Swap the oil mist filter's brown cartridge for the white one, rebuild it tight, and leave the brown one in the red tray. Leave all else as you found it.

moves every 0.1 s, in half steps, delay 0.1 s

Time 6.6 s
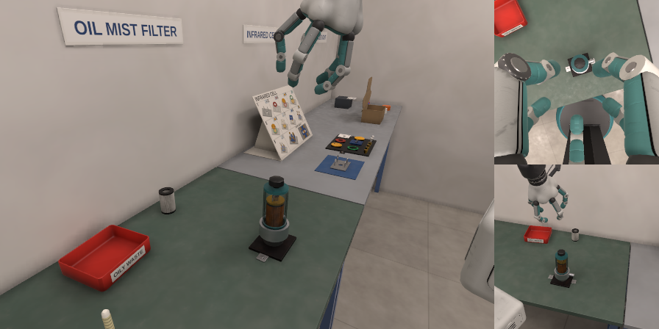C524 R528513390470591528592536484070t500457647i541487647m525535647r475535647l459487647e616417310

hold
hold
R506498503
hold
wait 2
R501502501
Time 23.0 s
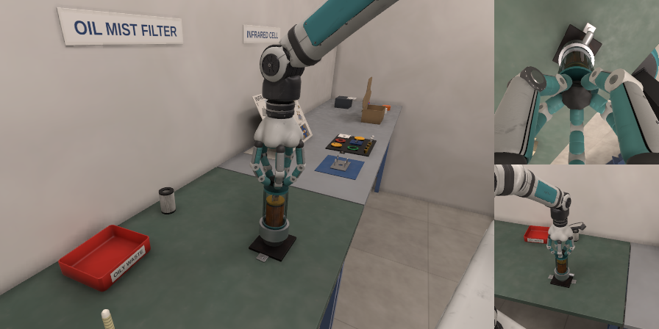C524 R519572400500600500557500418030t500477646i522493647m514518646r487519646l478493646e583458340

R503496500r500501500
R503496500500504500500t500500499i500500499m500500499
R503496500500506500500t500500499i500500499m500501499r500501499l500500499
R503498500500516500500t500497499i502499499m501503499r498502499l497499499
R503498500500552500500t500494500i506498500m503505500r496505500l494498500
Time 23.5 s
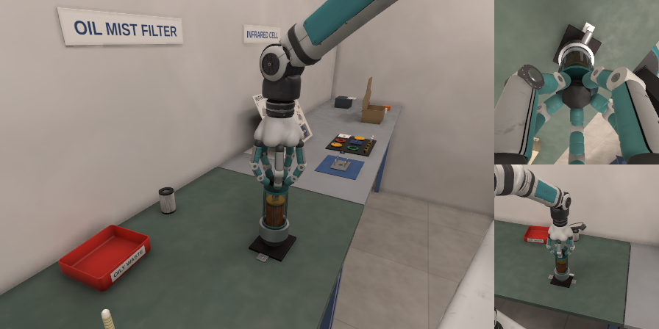C524 R519572400500600500551500414035t500474646i524492646m515521646r485521646l476492646e583458340

R503498500500588500500l494498501
R503498500501602501500r498503501l497499501
R503498500501602501500
R503498500500602500500
R503498500499604501500
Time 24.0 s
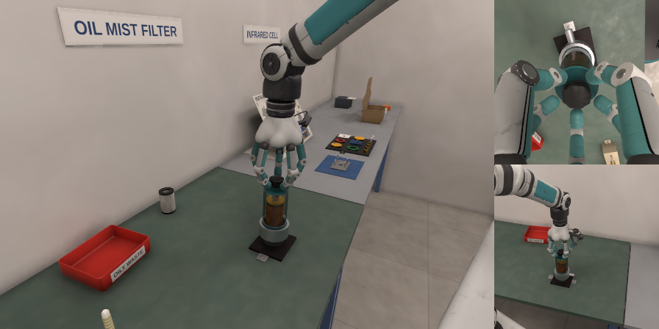C524 R519572400500600500463500407046t500469646i530490647m518525646r482525647l471491646e584458340

R503500500500604500500
R504498498500602500500
R503498500500602500500
R503498500500604500500
R503498500500604500500
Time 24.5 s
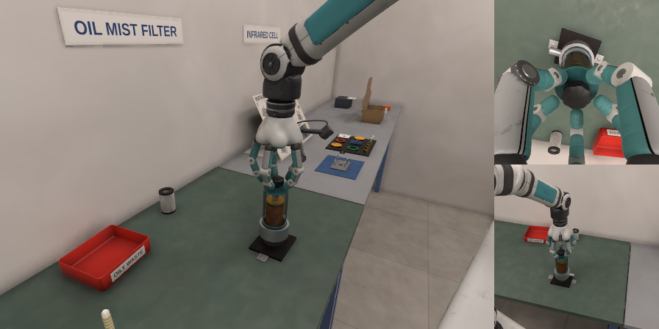C524 R519572400500600500402500480046t500469646i530490647m518525646r482525647l471491646e583458340

R503498500500602500500
R503498500499602501500
R503498500499604501500
R503498500500604500500
R503498500500602500500
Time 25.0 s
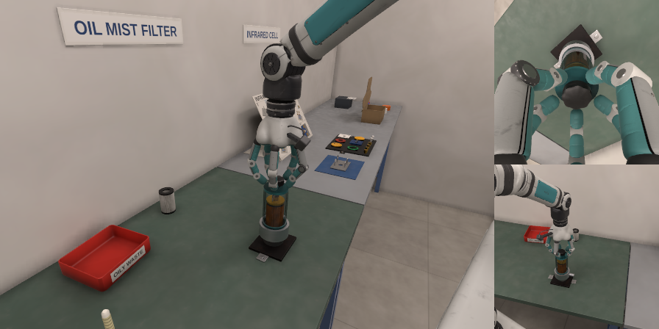C524 R519572400500600500430500571046t500469646i530490647m518525646r482525647l471491646e584458340

R503498500500602500500
R503498500500604500500
R503498500500604500500
R503498500500602500500
R503498500500602500500
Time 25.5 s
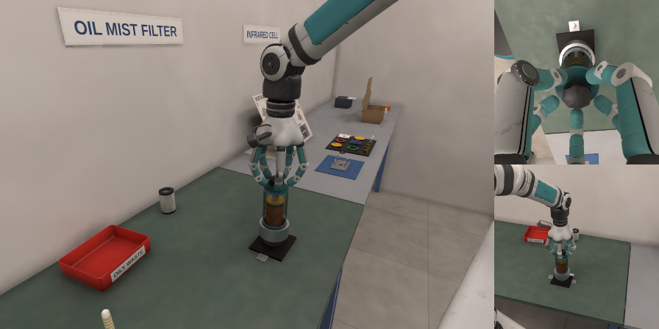C524 R519572400500600500520500598046t500469646i530490647m518525646r482525647l471491646e583458340

R503498500500604500500
R503498500500604500500
R503498500501602501500
R503498500501602501500
R503498500500604500500
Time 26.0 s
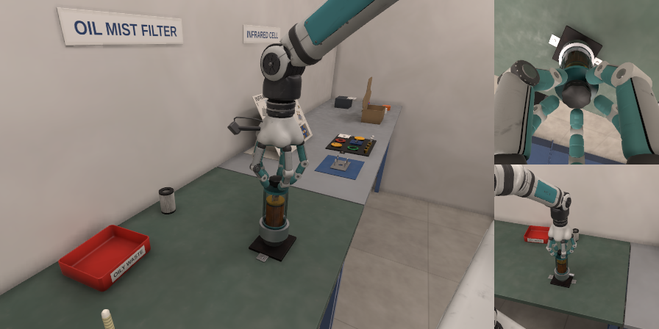C524 R519572400500600500593500537046t500469646i530490647m518525646r482525647l471491646e584458340

R503498500500604500500
R503500500500602500500
R503498500500602500500
R503498500500572500500
R503498500500530500500
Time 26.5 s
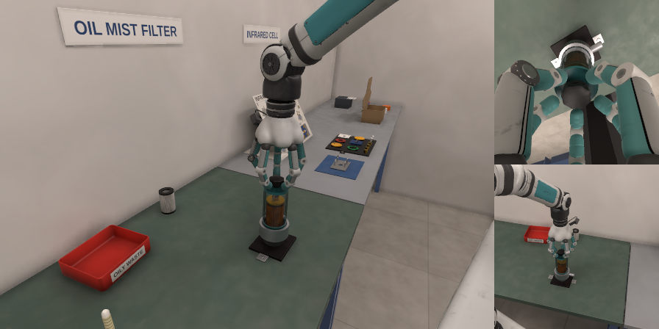C524 R519572400500600500587500451046t500469646i530490647m518525646r482525647l471491646e584458340

hold
hold
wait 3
R503500500
hold
hold
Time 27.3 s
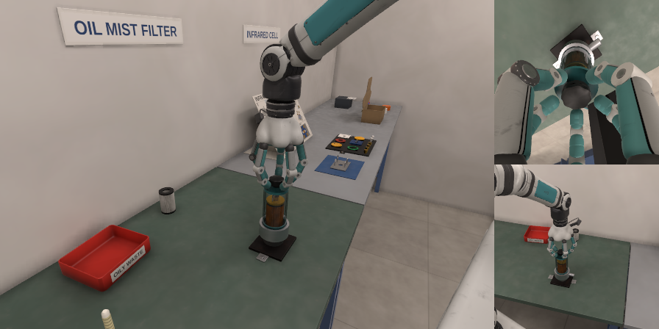C524 R519572400500600500586500448046t500469646i530490647m518525646r482525647l471491646e583458340

R501498499500498500500i499501500
Rt500503500i496502500m498497500r502497500l503501500
R503498500500494500500t500507500i495502500m497497500r503496500l504501500
R503498500500486500500t500505500i495502500m497497500r503496500l504501500
R503498500500452500500t500504500i494502500m497496500r503496500l504501500
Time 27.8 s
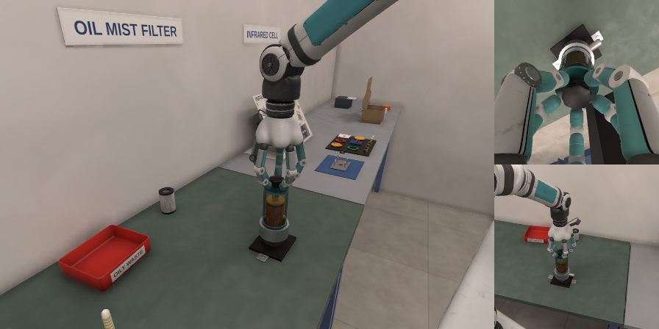C524 R519572400500600500589500454037t500474646i525492647m516522646r484522647l474492646e583458340

R503498500499416501500t500504500r503496500l504501500
R503498500499400501500i498500499m498496500l504501500
R503498500501396501500t500510495i484504491m492488493r509488492l514505493
R503498500501396501500t500521487i468509479m483475481r519475480l528510481
R503498500500396500500t500526483i463511473m479470474r522470473l534511474
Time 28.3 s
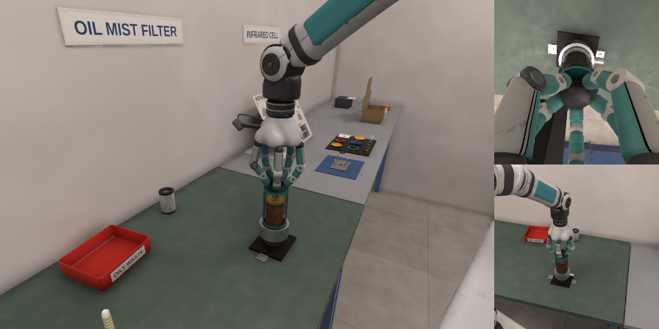C524 R519572400500600500591500541030t500477646i522493646m513519646r486519646l478493646e583458340

R503496500500396500500m480471475
R503496500500396500500t500526482i463512471m479470472r523469471l535511473
R503496500500396500500t500527482i463512470m478469471r524469470l536511472
R503496500500398500500i462512470
R503496500500398500500t500528481i461513468m478467469r525467468l537512470
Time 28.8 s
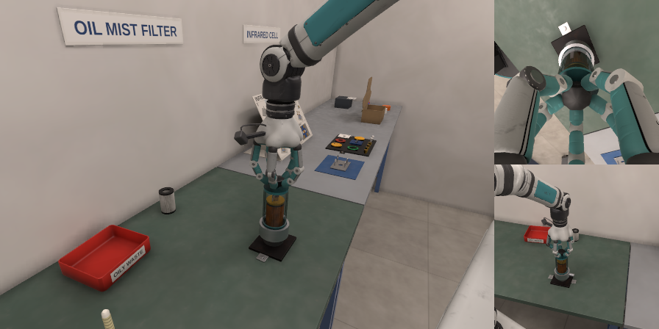C524 R519572400500600500516500599029t500478645i521494646m513519645r486518646l478493645e583458340

R503496500500396500500
R503496500500396500500
R503496500500396500500
R503494500500396500500
R503494500500396500500
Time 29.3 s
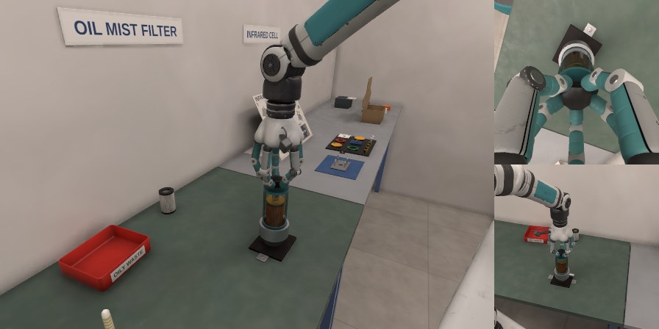C524 R519572400500600500426500567029t500478645i521494646m513519645r486518646l478493645e584458340

R503496500500396500500
R503496500500398500500
R503494500500398500500
R503494500500396500500
R503496500500396500500
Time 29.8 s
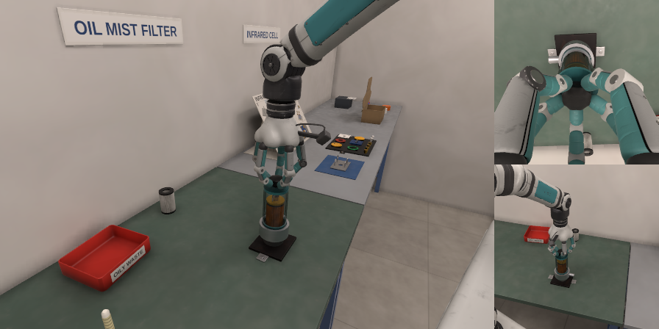C524 R519572400500600500403500475029t500478645i521494646m513519645r486518646l478493645e583458340

R503494500501396501500
R501494499501396501500
R501496499500396500500i462513469r525468468
R501494499500396500500
R501494499500396500500
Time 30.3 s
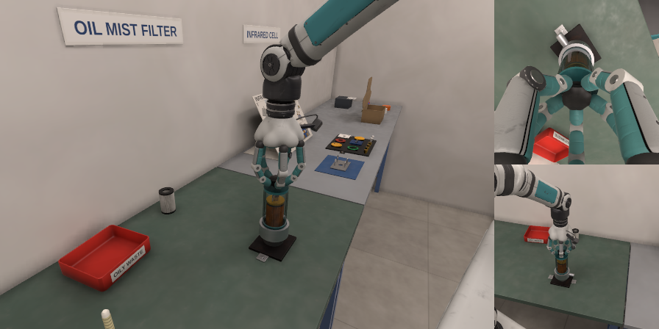C524 R519572400500600500468500405029t500478645i521494646m513519645r486518646l479493645e583458340

R501494499501398501500
R503494500501398501500
R503494500500396500500
R501494499500424500500
R503494500499466501500
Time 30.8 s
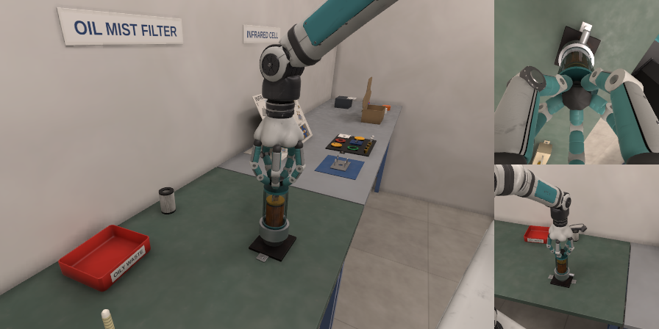C524 R519572400501600500554500416029t500478645i521494646m513519645r487518646l479493645e583458340

hold
Rt500525483i465512473m480470473r523470471l534511474
Rt500520488i471510481m484475481r520476479l527509482
Ri472510481l527508482
Ri471511481
R504492498r520475479
hold
Rt500522486i469512478m482473478r521474477l529509479
Rt500525484i466513474m480471474r523471473l533511476
Rt500528481i462514469m478468470r524468468l536512471
Rt500521487i470511480m483475480r520475479l529509481
Rt500506497i490504496m494492496r506492496l509503496
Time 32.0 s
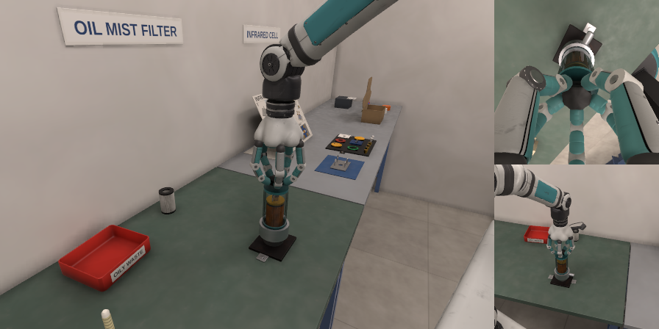C524 R519572400500600500557500418029t500478645i521493646m513518645r487518646l479493645e584458340

R503492500500502500500t500499500i501500500m501500500r500501500l499500500
hold
R503494500500504500500t500500499i500500499m500500499r500500499l500500499
R503496500500506500500t500500499i500500499m500500499r500500499l500500499
R503498500500516500500t500497499i502499499m501502499r498502499l498499499
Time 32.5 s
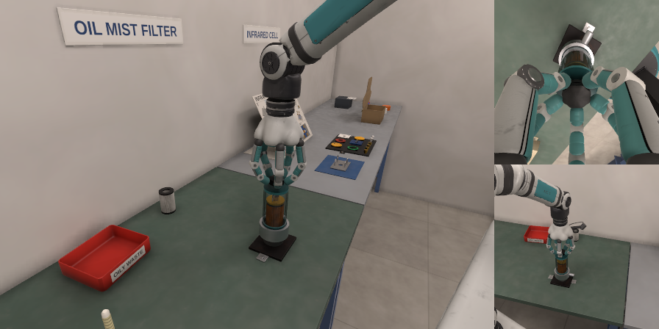C524 R519571400500600500555500416034t500475646i524492646m515520646r485521646l476492646e584458340

R503498500500552500500t500495500i506498500m503505500r497504500l495498500
R503498500500588500500t500495501r497504500
R503498500500602500500m502503501r498503501l497499501
R503498500500602500500
R503498500501602501500l499500501
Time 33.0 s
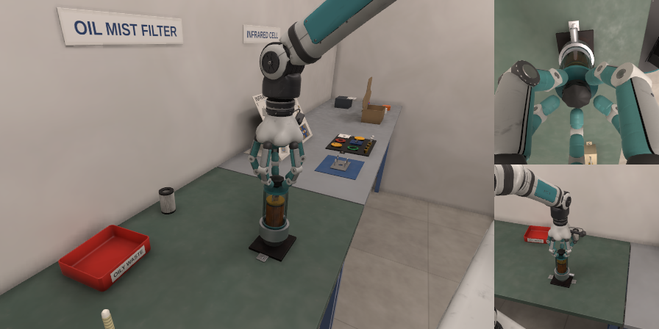C524 R519571400500600500482500402045t500470646i529490646m518525646r482525646l471491646e584458340

R503498500501604501500
R504498498500604500500
R503500500500602500500
R503500500500602500500
R503498500499604501500
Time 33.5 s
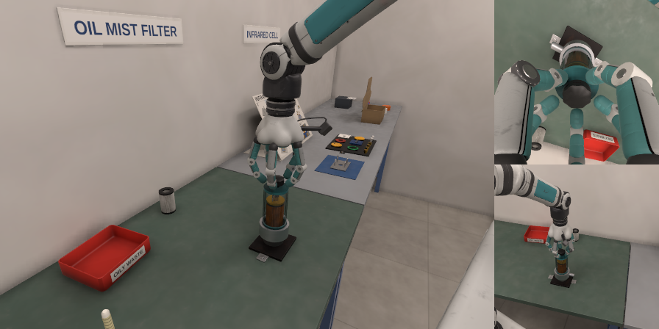C524 R519571400500600500408500461045t500470646i530490647m518525646r482525647l470491647e584458340

R503496500499604501500
R503498500500602500500
R503498500500602500500
R501498499500604500500
R503498500500604500500
